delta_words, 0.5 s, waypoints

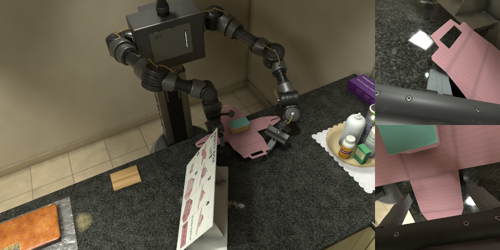R 28 1193 1052, 11 99 1, 33 -3 -94, 104. L 243 1199 937, -62 50 -60, -70 0 72, 0. Camera 1217, -7 72 69, 99 10 0

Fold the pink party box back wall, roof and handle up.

R right 21 up 12 away 6 tipaway 11 ccw 1 tipright 26 close 32 L left 1 tipaway 0
